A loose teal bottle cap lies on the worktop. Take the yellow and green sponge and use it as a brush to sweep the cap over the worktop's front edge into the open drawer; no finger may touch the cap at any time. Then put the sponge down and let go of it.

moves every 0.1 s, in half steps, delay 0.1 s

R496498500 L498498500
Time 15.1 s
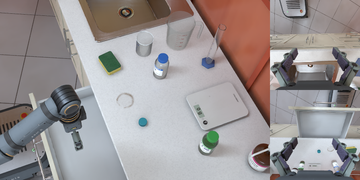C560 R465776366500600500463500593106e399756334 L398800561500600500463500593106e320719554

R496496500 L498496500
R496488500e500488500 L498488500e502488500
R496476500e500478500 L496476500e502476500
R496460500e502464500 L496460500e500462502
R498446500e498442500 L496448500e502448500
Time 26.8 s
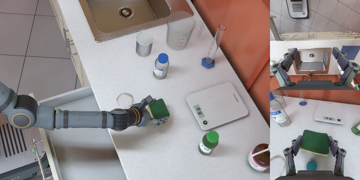C560 R541821411570555546555500416079e421774383 L398748561500600500463500593106e320667554

R493532493
R480544486
R463544480
R444534472498500502500
R428518466
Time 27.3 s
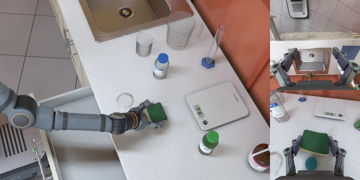C560 R538828409570555546555500416079e419775381 L398748561500600500463500593106e320667554

R417506465498500502500
R411502464498500502500
R409500466498500504500
R409500466498500504500
R409498466498498504500
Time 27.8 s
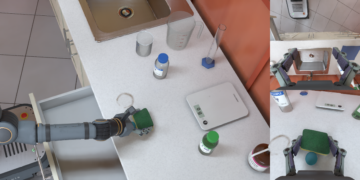C560 R522829402569557544554500416079e404779367 L398748561500600500463500593106e320667554

R409498466498498504500
R409498466498498504500
R412500468498498504500
R416500470498498504500
R424500473
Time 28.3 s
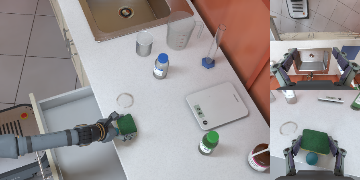C560 R505829395568559543554500416079e392772352 L398748561500600500463500593106e320667554

R445498480
R467498490
hold
hold
hold
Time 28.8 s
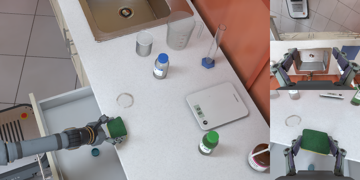C560 R499829393567560544555500416079e388767345 L398748561500600500463500593106e320667554

hold
hold
hold
R496498500
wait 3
R507490505
R519480508502500498500
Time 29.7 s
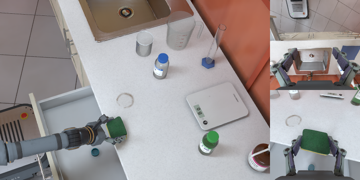C560 R500829394567560544555500416079e388766345 L398748561500600500463500593106e320667554

R536474516
R551474520504500496500
R557488524
R557504524
R549518520
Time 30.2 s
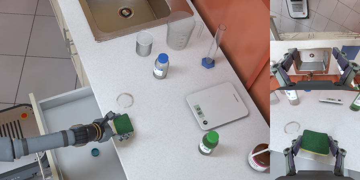C560 R509826397568558545555500416079e393772352 L398748561500600500463500593106e320667554

R538522518500500498527
R524518513
hold
hold
R500500500
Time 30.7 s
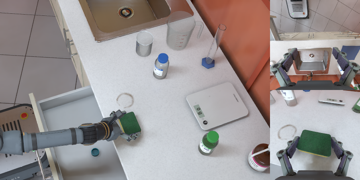C560 R513830400568558545555500417106e397777359 L398748561500600500463500593106e320667554

hold
hold
hold
R493478495500498500500
R485454492500492502500
R476420485498486502500
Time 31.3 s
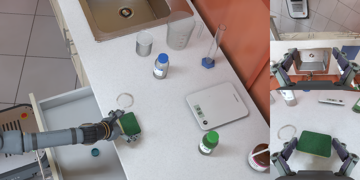C560 R513826399567558546556500417106e397776358 L398748561500600500463500593106e320667554

R468398482496480504500
R466392482496480504500
R468404486496480504500
R477432493
hold
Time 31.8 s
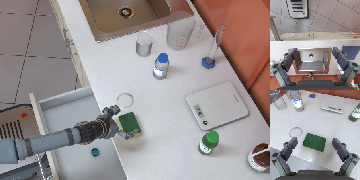C560 R508810396561560552565500424106e397758342 L398748561500600500463500593106e320667554

hold
hold
hold
hold
hold
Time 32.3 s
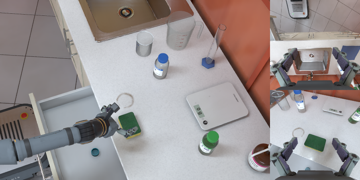C560 R508808396560560552566500425106e398755341 L398748561500600500463500593106e320667554

hold
hold
hold
hold
hold
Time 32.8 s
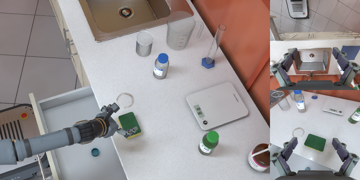C560 R508808396560560552566500425106e398756341 L398748561500600500463500593106e320667554

done
